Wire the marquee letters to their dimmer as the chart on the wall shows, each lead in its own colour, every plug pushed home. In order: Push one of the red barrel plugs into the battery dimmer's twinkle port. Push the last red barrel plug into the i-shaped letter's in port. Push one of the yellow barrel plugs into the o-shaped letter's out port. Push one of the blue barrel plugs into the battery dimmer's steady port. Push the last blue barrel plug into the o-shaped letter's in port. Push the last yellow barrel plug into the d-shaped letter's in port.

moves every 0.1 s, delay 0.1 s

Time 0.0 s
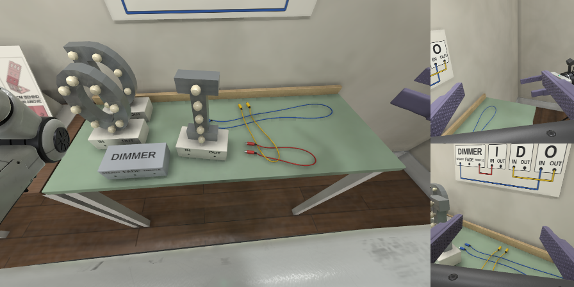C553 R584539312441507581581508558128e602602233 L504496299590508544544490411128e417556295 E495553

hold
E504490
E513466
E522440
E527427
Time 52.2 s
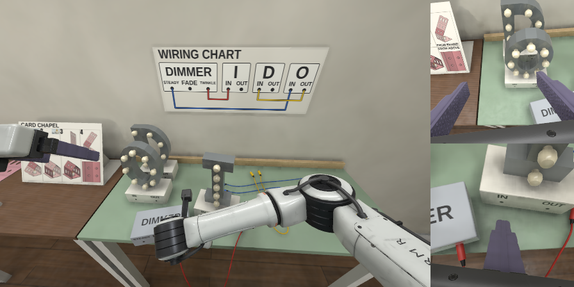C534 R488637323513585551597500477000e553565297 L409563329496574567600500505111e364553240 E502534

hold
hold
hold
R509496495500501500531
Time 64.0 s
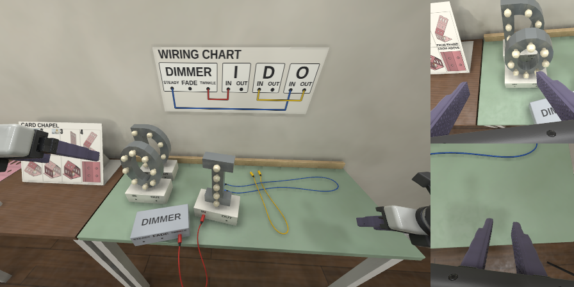C534 R617617314510588546597500477031e638544214 L409563329496574567600500505111e364553240 E502534

R500500500
hold
B500500503
B500500513
B500500528
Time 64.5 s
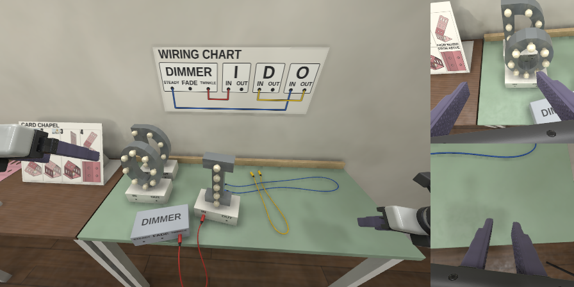C534 R617617314511588546597500477031e638544214 L409563329496574567600500505111e364553240 E502534

R499500501499499500500 L499500499 B500500542
B500500554
L499500500 B500500562
B500500568
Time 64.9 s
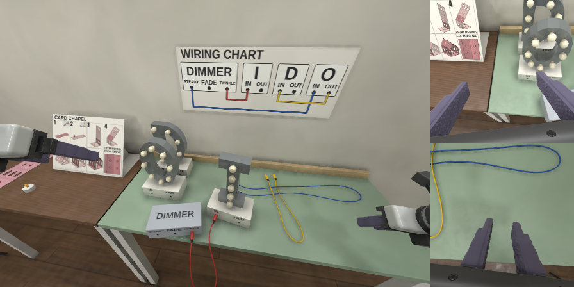C534 R617617314510588546598500478031e638544215 L409564328496574567600500505111e364554240 E502534

R499499501 L499500499 B500500571
B500500571
R500500500 B500500568
B500500561
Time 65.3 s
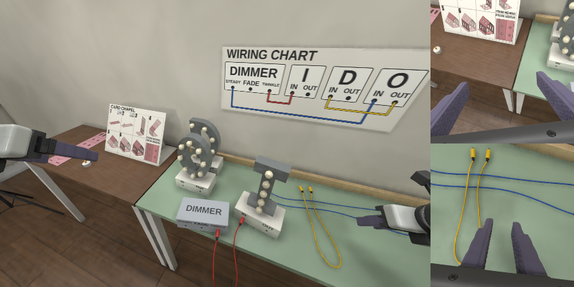C534 R617617315510588545598500478031e638544215 L408563328497574567600500505111e365555240 E502534

L500500500 B500500551
B500500540
R501500499 L501500501 B500500527
B500500512
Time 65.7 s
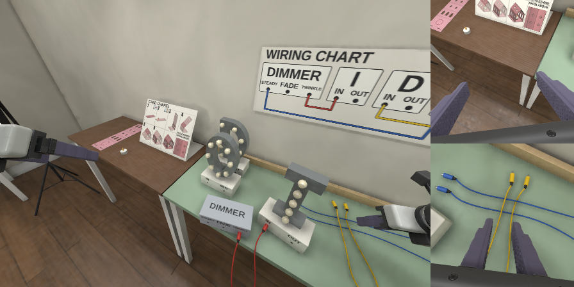C534 R617617314510588545598500478031e638544216 L409563328497574567600500505111e364554239 E502534

R501500499e499503497 L501500500
Re499504497
hold
hold
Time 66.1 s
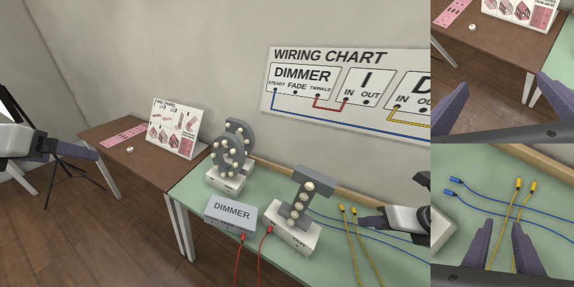C534 R617617314510588546598500478031e638545214 L409563329496574567600500505111e364553240 E502534

hold
hold
R507504510499500500500
R514509521498500500500
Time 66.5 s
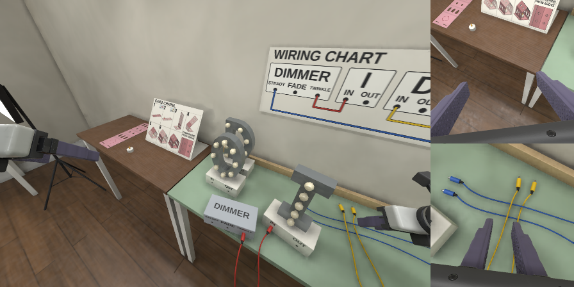C534 R617617315510588546598500478031e638545214 L409564329496574567600500505111e364553240 E502534

R519513529497500501500
R522516534497500501500
R523518536497500501500
R521520534497500501500
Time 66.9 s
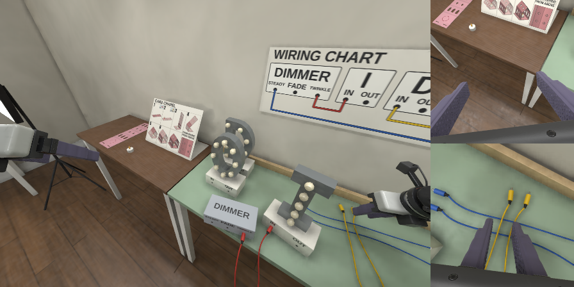C534 R628625330509591541598500478031e638543232 L409564329496574567600500505111e364553240 E502534

R515520525498500500500
R508518515499500500500
R503510507
hold
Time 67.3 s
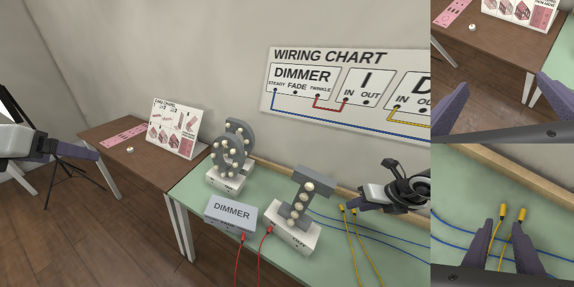C534 R632632338508592538598501478031e636543242 L409564329496574567600500505111e364553240 E502534

R500500500500500499500
hold
R500501501
R501507504
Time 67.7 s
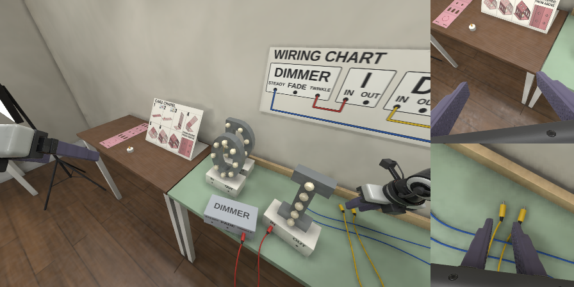C534 R632632338509592538598500478031e636543243 L409564329496574567600500505111e364553240 E502534

R502515508
R503521511
R503523513e493504523
R503522512
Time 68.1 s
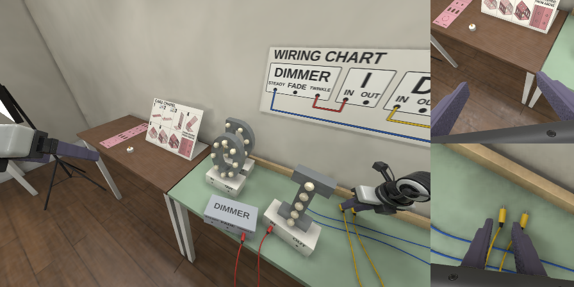C534 R633639342509592538598500478031e635545247 L409564329496574567600500505111e364553240 E502534

R502519510
R502516506
R502511505
hold
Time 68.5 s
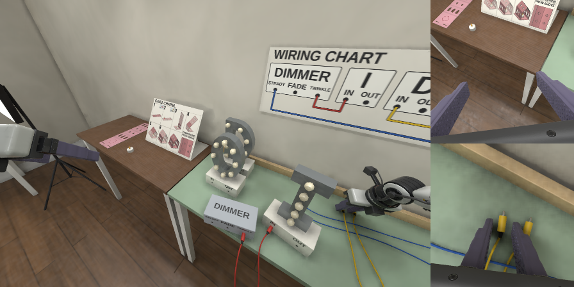C534 R634648346509592538598500478031e631547255 L409564329496574567600500505111e364553240 E502534

hold
hold
R500501500500500500469
hold
hold
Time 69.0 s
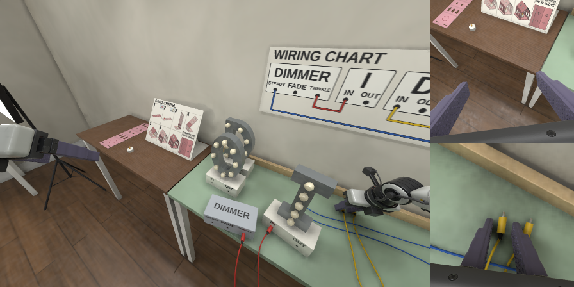C534 R634648346509592538598500478031e631547255 L409564329496574567600500505111e364554240 E502534

hold
hold
hold
R500499500
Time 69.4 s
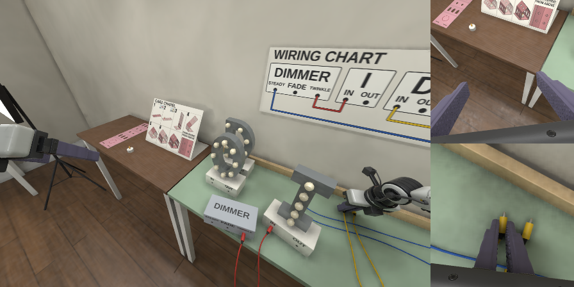C534 R634648346509592538598500478011e631547255 L409564329496574567600500505111e364553240 E502534

R500489500
R498476500500501500500
R488466502498502500500
R476464505496502500500
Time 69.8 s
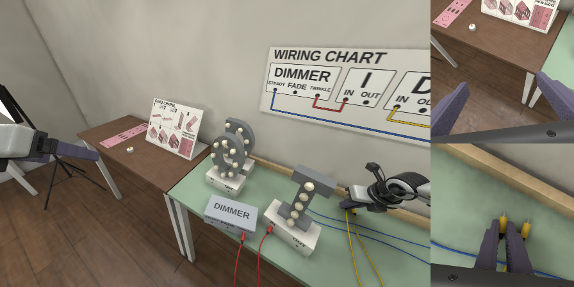C534 R633641346509592538597500477011e632546253 L409564329496574567600500505111e364553240 E502534

R464471508494503501500
R456478510493505501500e487487525
R452483511493505501500e483487531
R451484511493505501500
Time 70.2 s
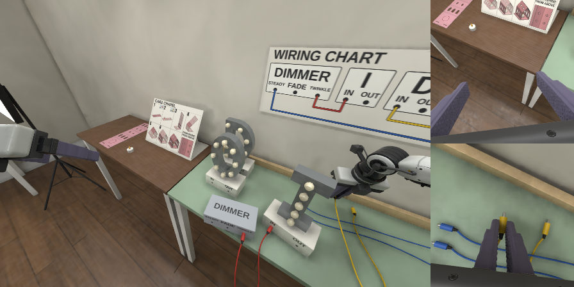C534 R613628350510595528596499471011e628539263 L409564329496574567600500505111e364553240 E502534

R451485511493505501500
R450486511493505502500
R450486510493506502500
R450485510493506502500
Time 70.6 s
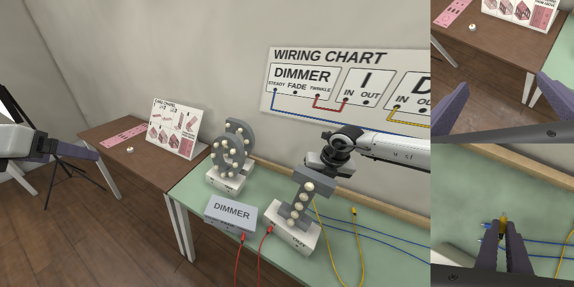C534 R592621355510598517593497463011e616536277 L409564329496574567600500505111e364553240 E502534

R450486510494505501500
R449488508495505501500e464492527
R448491505497505501500
R447493503499504500500
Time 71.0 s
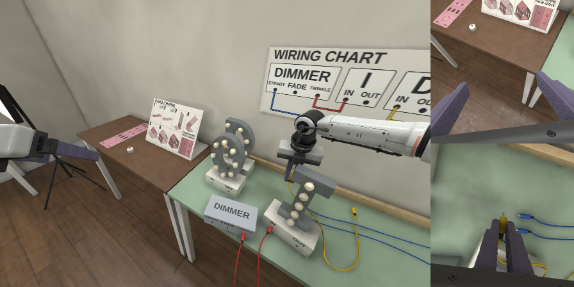C534 R572616358509599509590495457011e604534287 L409564329496574567600500505111e364553240 E502534

R447497500501504500500
R448500498503504499500
R448502495505504499500
R448503493506504498500
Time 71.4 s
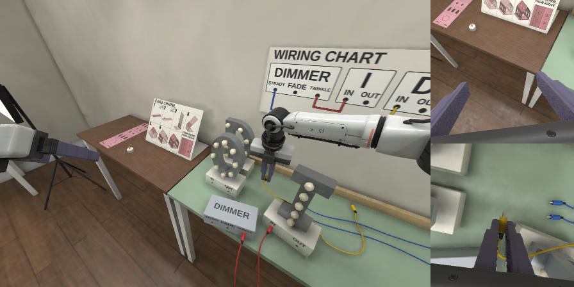C534 R546615357512599511587496450011e588533296 L409564329496574567600500505111e364553240 E502534

R449503493506504498500
R448504493505503498500
R449506493506503497500
R451509494507503497500
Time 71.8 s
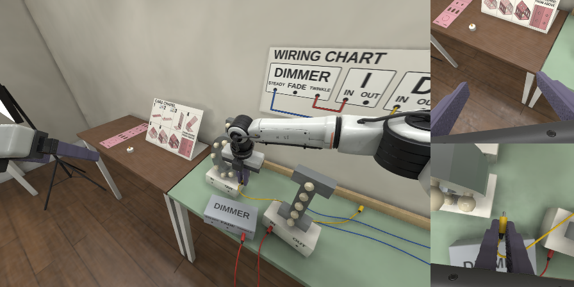C534 R525617355516597518584496446011e576533299 L409564329496574567600500505111e364553240 E502534

R457515497509502496500
R467521502510501496500e462507501
R483521505509499497500e477507500
R497517506507498498500
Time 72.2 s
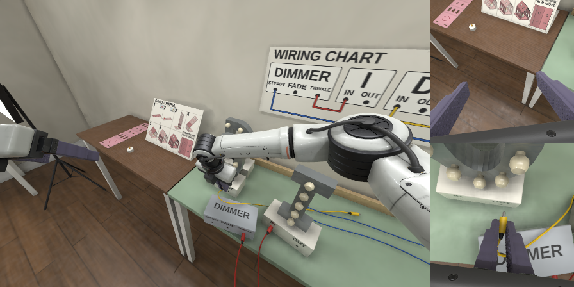C534 R509624354522593530582499443011e558535301 L409563329496574567600500505111e364553240 E502534

R502511503
R501504501501500500500
hold
hold
R505506505
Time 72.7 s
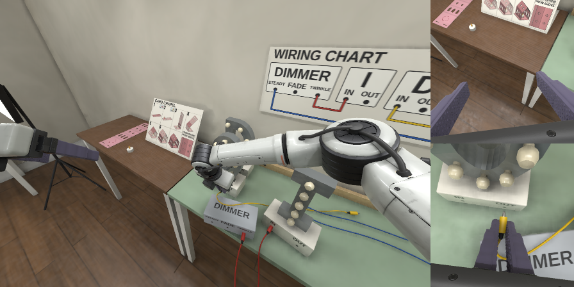C534 R509628355523591535583500444011e556537301 L409563329496574567600500505111e364553240 E502534

R508512509499501500500
R506519507
R503523504
R502522502
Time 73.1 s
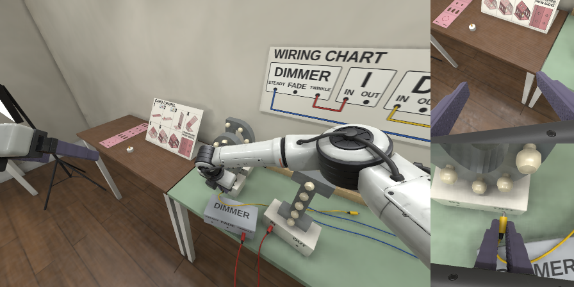C534 R511634358524591534582500443011e555543301 L409563329496574567600500505111e364553240 E502534

R500520501
R500516500
R500511500
R501505501
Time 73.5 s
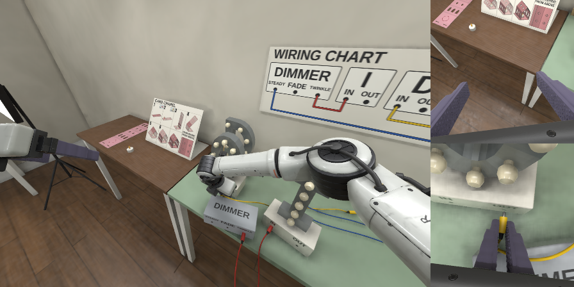C534 R512642359524591534582500443011e554547301 L409563329496574567600500505111e364553240 E502534

R501502501
R502501503
R503500504
R504500506
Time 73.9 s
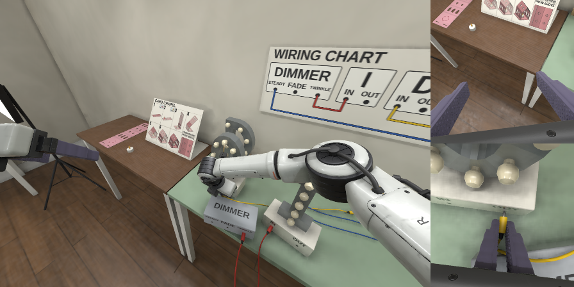C534 R512642359524591534582500443011e554548301 L409563329496574567600500505111e364553240 E502534

R506500508
R506500508
R507500509
R508500510501499500500
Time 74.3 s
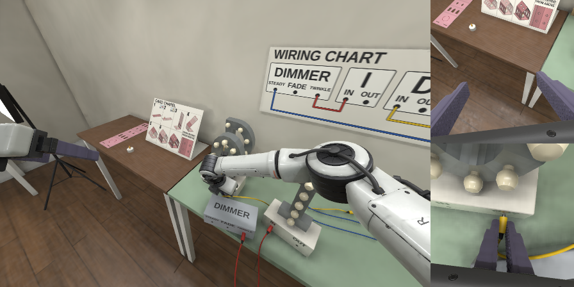C534 R513642361523592533583500444011e554548301 L409563329496574567600500505111e364553240 E502534

R508500510
hold
hold
hold
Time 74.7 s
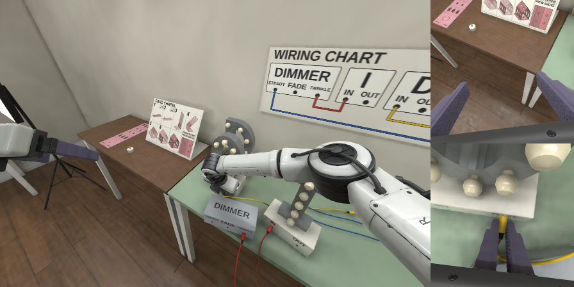C534 R514642362522592533583500444011e555548301 L409563329496574567600500505111e364553241 E502534

R504500505
R502500502
R500500500
R499500499501500499500
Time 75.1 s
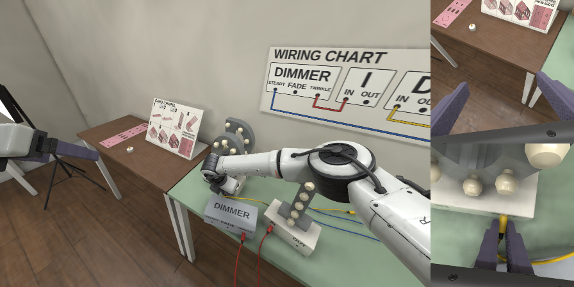C534 R514642361522591534583500444011e555548301 L409563329496574567600500505111e364553240 E502534

hold
R499499498
hold
hold
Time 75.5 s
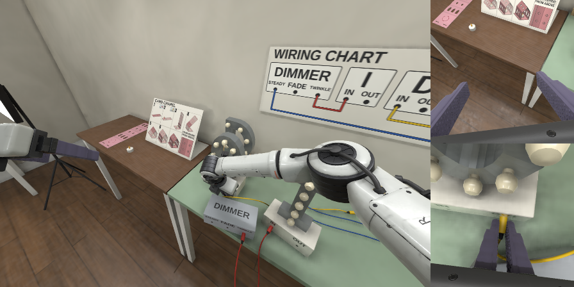C534 R514642361523591534583500444011e554548301 L409563329496574567600500505111e364553240 E502534

R500500500
hold
hold
hold
R500500500500500500519
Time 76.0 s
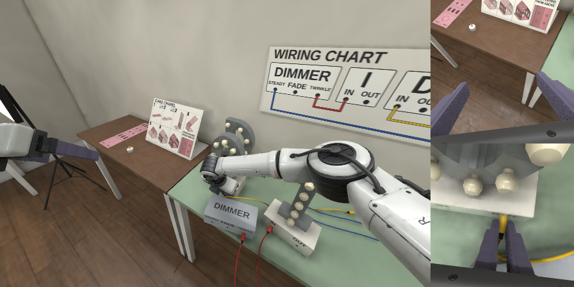C534 R514642361523591534583500444011e554548301 L409563329496574567600500505111e364553240 E502534

hold
hold
hold
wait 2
R498495498500499500500
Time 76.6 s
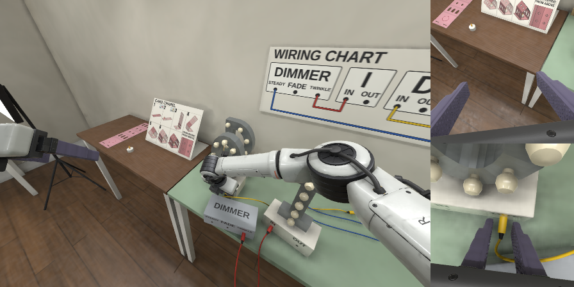C534 R514642361523591534583500444030e554548301 L409563329496574567600500505111e364553240 E502534

R495483493499497500500
R494472489498494500500
R496469489496488500500
R501470491494484500500
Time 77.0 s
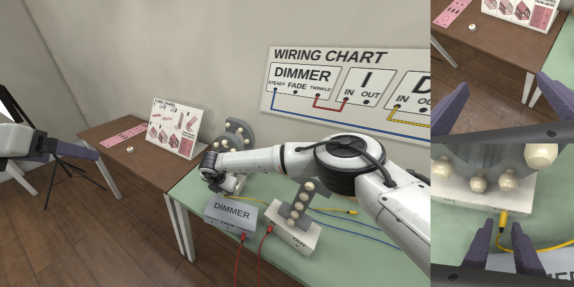C534 R512634358520592534587499451030e559540301 L409563329496574567600500505111e364553240 E502534

R511472495495483500500
R520473498496482501500
R528474500496482501500
R533474502496482500500
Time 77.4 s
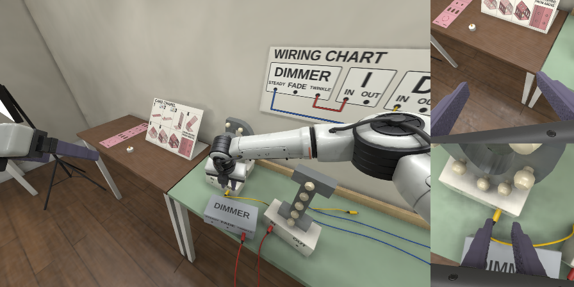C534 R518621356511594532597497476030e575532299 L409563329497574567600500505111e364553240 E502534

R536475504496482500500
R537475505497482500500
R539476505497482500500
R540476506497482500500
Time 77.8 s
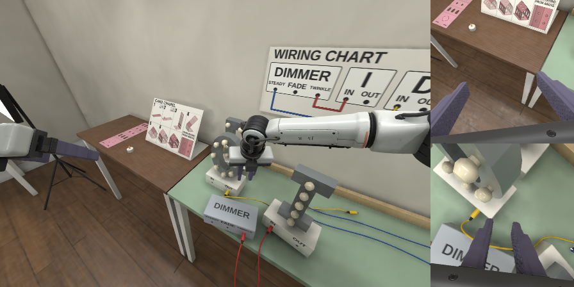C534 R534610358502595530600497504030e593527293 L409563329497574567600500505111e364553240 E502534

R541477507497482500500
R542479507498482499500
R542484505499481500500
R541492501500481501500e527504481
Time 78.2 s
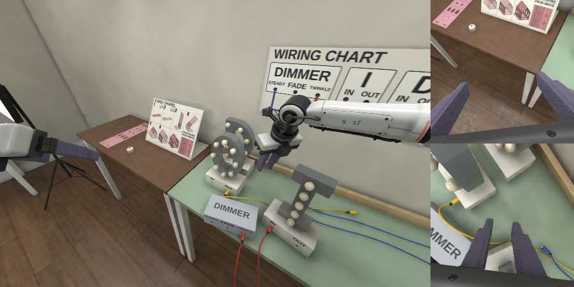C534 R550601360495596526596497528030e603527287 L409563329497574567600500505111e364553240 E502534

R541501497500482502500e527506479
R539509493501482504500
R537518489502482505500
R535525485503483505500
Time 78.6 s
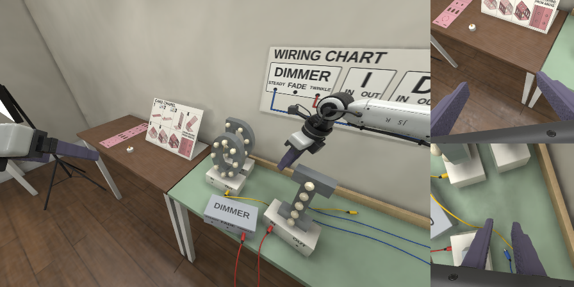C534 R570602358482596524583501556030e618533275 L409563329496574567600500505111e364553240 E502534

R533529482504483506500
R532532479505483506500
R531533477505484505500
R529534476506484505500
